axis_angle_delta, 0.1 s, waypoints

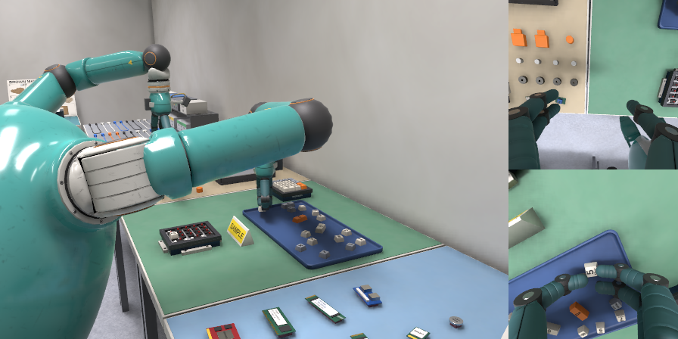R 562 -100 28, -1 0 -100, 74 67 -1, 9, tips 0 -15 129, 12 12 131, -12 10 130. L 473 186 171, 0 0 -100, -41 -91 0, 97, tips 0 58 145, 12 -57 146, -12 -57 147. Base. Camera -238 -799 417, 71 65 -26, 67 -74 -3

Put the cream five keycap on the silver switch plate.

right position: -6.6 1.6 2.7; rotation: 0.00 0.00 1.00 36.5; gripper: 0.0; thumb: 0.0 0.3 -0.1; index: 0.0 -0.4 -0.1; middle: 0.0 -0.1 -0.1
left position: 0.0 -0.1 0.0; rotation: -0.70 0.65 -0.30 0.6; gripper: 9.8; thumb: 0.0 0.1 0.1; index: 0.0 0.0 0.0; middle: 0.0 -0.1 0.0
base: 0.0 0.0 0.0
